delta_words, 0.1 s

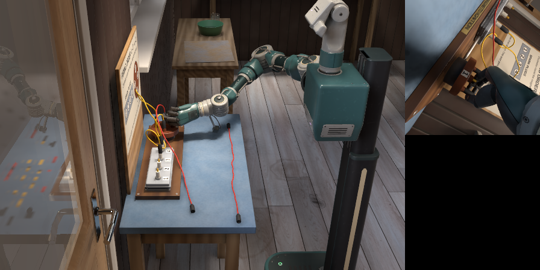R -149 906 1749, -87 16 46, -47 4 -88, 8, tips 17 32 125, 23 56 125, 4 55 125, -10 43 56, -22 42 51. Base. Camera 1001, 0 49 87, 100 0 0

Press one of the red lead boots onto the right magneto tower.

R left 1 up 1 tipaway 0 close 7t502504499i500499500m502498499r500499500l501499501 B500500500
